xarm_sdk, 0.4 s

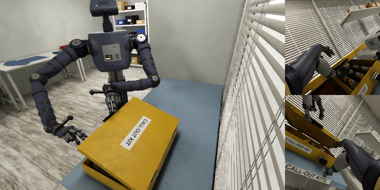R 611 -217 87, 51 62 -59, 41 43 81, 96, tips 15 -12 123, 24 105 124, 6 106 125, -10 40 66, -21 40 59. L 565 -44 200, 79 4 -62, -60 -20 -77, 59, tips 15 -7 124, 24 -82 125, 7 -82 125, -10 -40 66, -21 -39 59. Base. Camera 1191 13 622, -86 15 -48, 21 98 -7
right.set_servo_cartesian([610.5, -217.4, 87.0, 126.1, -1.9, 139.2])
right.set_gripper_position(850)
right.move_thumb(14.9, -12.2, 122.9)
right.move_index(24.1, 105.4, 124.4)
right.move_middle(6.2, 106.1, 125.5)
right.move_ring(-9.9, 40.0, 66.3)
right.move_little(-21.3, 39.6, 59.2)
left.set_servo_cartesian([565.2, -44.3, 199.9, -128.6, -7.6, -81.4])
left.set_gripper_position(524)
left.move_thumb(15.1, -7.4, 124.4)
left.move_index(24.0, -81.6, 125.5)
left.move_middle(6.5, -81.6, 125.1)
left.move_ring(-9.9, -39.8, 66.3)
left.move_little(-21.4, -39.3, 59.3)
base.move(0.0, 0.0, 0.0)

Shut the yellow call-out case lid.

right.set_servo_cartesian([610.6, -217.2, 87.2, 126.1, -1.8, 139.2])
right.move_thumb(14.7, -12.4, 123.1)
right.move_index(24.0, 105.5, 124.4)
right.move_middle(6.2, 106.8, 125.8)
right.move_ring(-9.9, 40.0, 66.4)
right.move_little(-20.7, 39.7, 58.3)
left.set_servo_cartesian([554.3, -55.8, 139.1, -120.8, -6.6, -84.5])
left.set_gripper_position(596)
left.move_thumb(14.2, -4.6, 124.4)
left.move_index(24.0, -87.3, 125.5)
left.move_middle(6.5, -87.4, 125.1)
left.move_ring(-9.9, -39.9, 66.4)
left.move_little(-21.2, -39.3, 59.3)
